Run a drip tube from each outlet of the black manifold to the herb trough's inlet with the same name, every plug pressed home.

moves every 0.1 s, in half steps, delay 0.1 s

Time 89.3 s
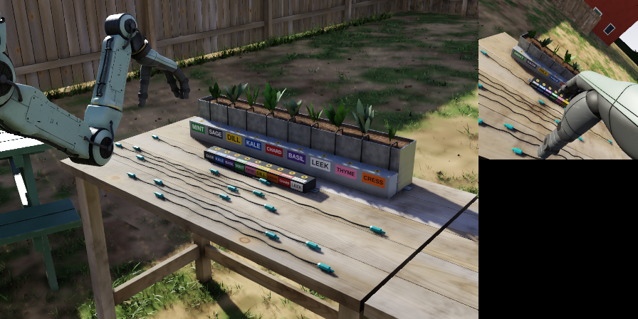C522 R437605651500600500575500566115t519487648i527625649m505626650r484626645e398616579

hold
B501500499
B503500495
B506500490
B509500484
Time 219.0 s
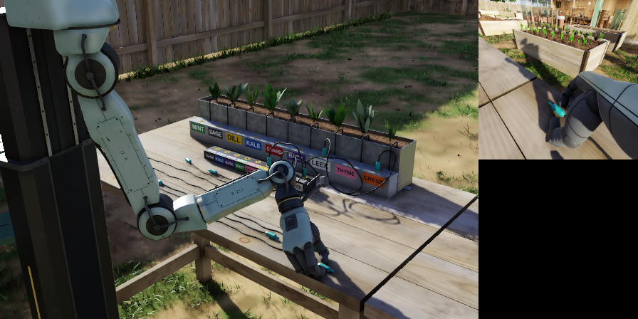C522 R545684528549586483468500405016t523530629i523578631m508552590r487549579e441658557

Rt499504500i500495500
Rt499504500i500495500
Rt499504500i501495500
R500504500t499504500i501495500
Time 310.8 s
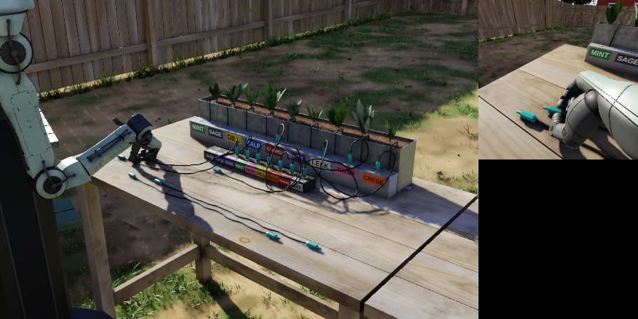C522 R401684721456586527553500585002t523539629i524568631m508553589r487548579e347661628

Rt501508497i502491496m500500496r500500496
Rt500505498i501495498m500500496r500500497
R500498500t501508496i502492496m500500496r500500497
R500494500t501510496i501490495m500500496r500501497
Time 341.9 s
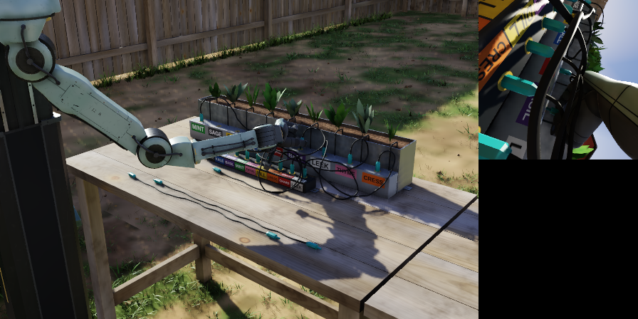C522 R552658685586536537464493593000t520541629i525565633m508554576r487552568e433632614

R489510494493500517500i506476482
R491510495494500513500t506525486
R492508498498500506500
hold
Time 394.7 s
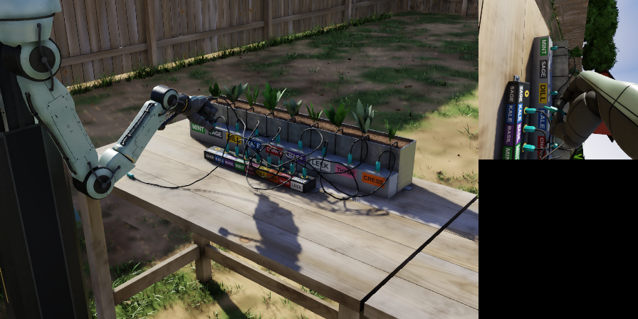C522 R476648703575565512495488599000t522541628i525566631m508554576r486551568e385657616

R505552550497474476500
R514552528500486487500
R517550512
R511536504
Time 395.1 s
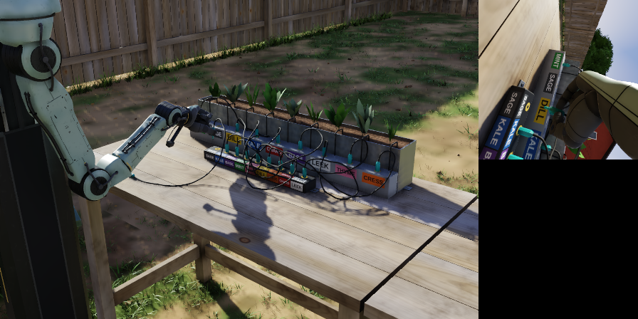C522 R476657716583549527472494596000t522541628i525566631m508554576r486551568e383658615

R504522501t505519490
Rt505517492i504482488
Rt504513494i503486491m500500499r500501499
Rt503509497i502489494
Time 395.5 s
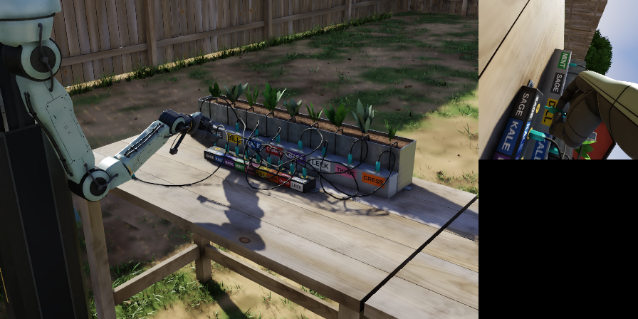C522 R477663717583549527472494596000t523541628i525566631m508554576r486551568e383658615

hold
R500500500
hold
hold
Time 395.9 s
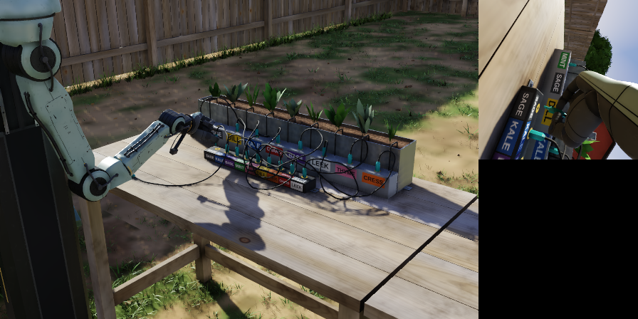C522 R477663717583549527472494596001t524540629i525566631m508554575r486552567e383658615

R500504500498500493500
R502508501495500484500
R502512501493500481500
R500512500495500482500
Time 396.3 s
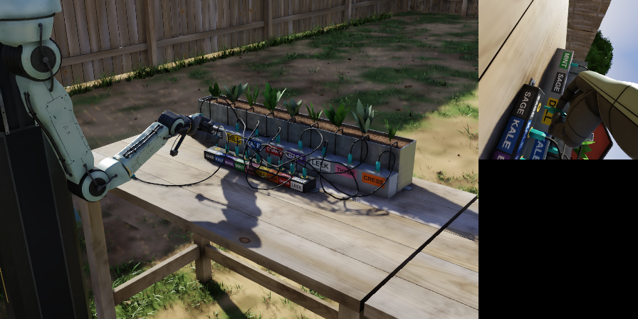C522 R478664717585545526472497596001t524540629i525566631m508554575r486552567e382658614

R501512498497500489500
R501512498
R500512500
R500510500
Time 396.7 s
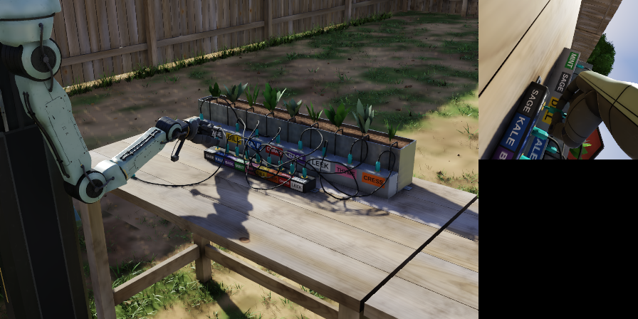C522 R478666717589538525472502596001t524540629i525566631m508554575r486552567e380659613

R500506500
Rt503512495i503487492m500500501r500499501
Rt503514494i503485491
Rt503516493i504484489
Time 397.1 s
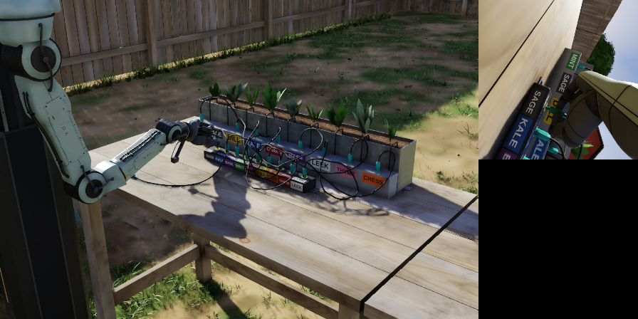C522 R478667717589538525472502596001t524540629i525566631m508554575r486552567e380659613

Rt504521489i505480485
Rt504525486i506476481
R500504500
R500514500t504526486i506475481
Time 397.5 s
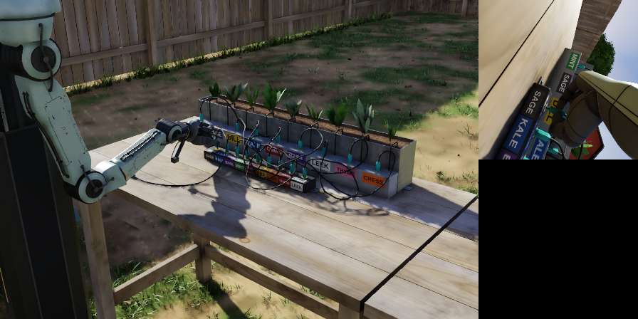C522 R478667717589538525472502596000t523541628i525566631m508554576r486551568e380659613

R501526498497500501500t505526486
R501534498
R501540498
R499546497t504526485i506475482
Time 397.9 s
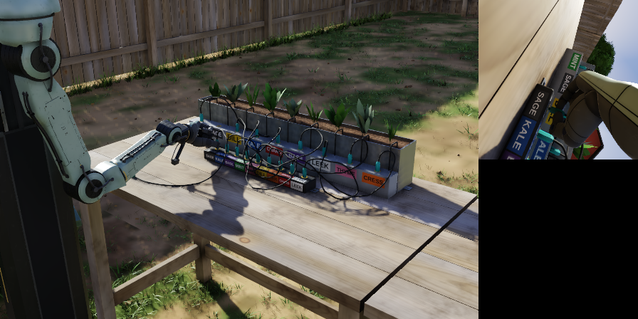C522 R478669717589538525472502596000t522541628i525566631m508554576r486551568e380659613

R499548497
R499548497
hold
hold
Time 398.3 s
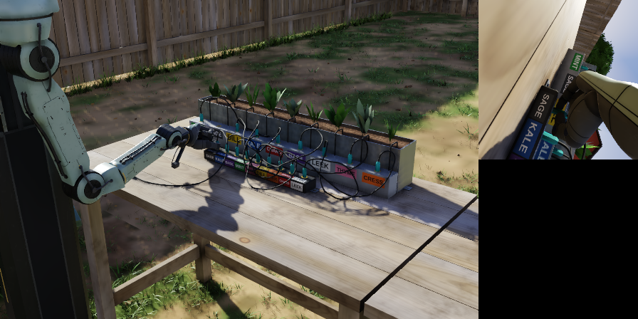C522 R478671717589537526472501596000t518542628i524567632m508554576r486551568e380659613

R496520499t504513494i503486492
R492502498t501500500i500499500
R492500498t500499500i500500499
R492500498i500501499
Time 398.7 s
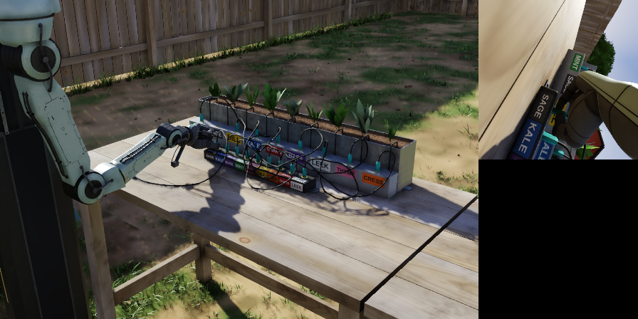C522 R478671717589539525472502596000t518541628i524567632m508554576r486551568e380659612

R492500498t500500499
R492498498t500499499i500501500
R484496497t500495501i499505500m500500501r500500501
R473490493t502492501i499510499m500499506r500498505
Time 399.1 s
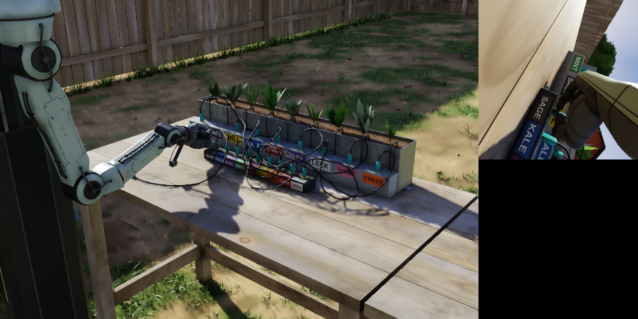C522 R476671716589539525472503596002t517540628i524568632m508554576r486551568e379660612

R458476487t504489501i499512499m500499507r500499506
R447464483499500502500t504489500i499512499m500500507r500499506
R438458476504504514500m499500507r500499506
R433460468507510530500t501497500m499499506r500499505
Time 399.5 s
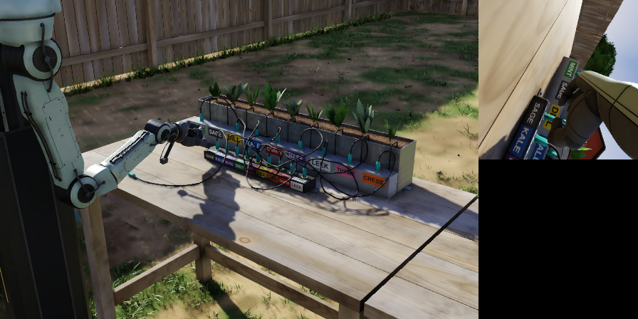C522 R467666714588539525472503596020t521528629i523581631m508553583r486550574e374661608

R429472458513516550500t501501500m500499504r500499504
R430488448518520567500t500502500m500500502
R432498443520524576500
R433502441518528581500t500501500
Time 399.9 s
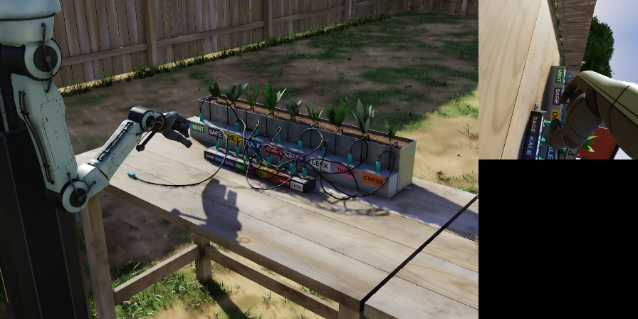C522 R451661705572566522484485598023t522527629i523585630m508552589r486549579e369661602

R431506440515528583500
R429508439514528582500
R428510437512530581500
R428512435510530581500
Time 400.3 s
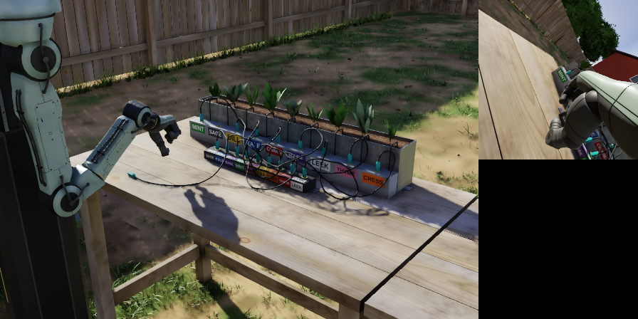C522 R434663691526594522519473594022t522528629i523585630m508553589r486548579e366662597

R428516435508530580500
R430520438505528577500
R439528453501522561500
R453534470499516544500
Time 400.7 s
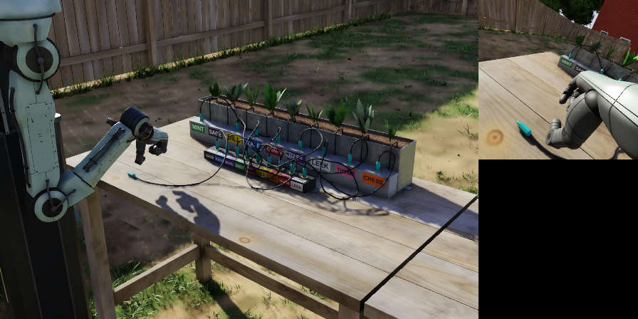C522 R415667677475592528552488585022t522528629i523585630m508553589r486548579e357661591

R471532486498508525500
R486524498
R496514501
hold
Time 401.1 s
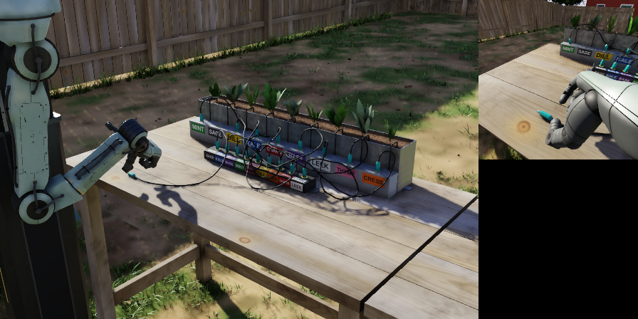C522 R407673673458586531559500581022t522528629i523585630m508553589r486548579e350660587

hold
hold
R487530515t500503500i500496500
R474556527t500505500i500495500
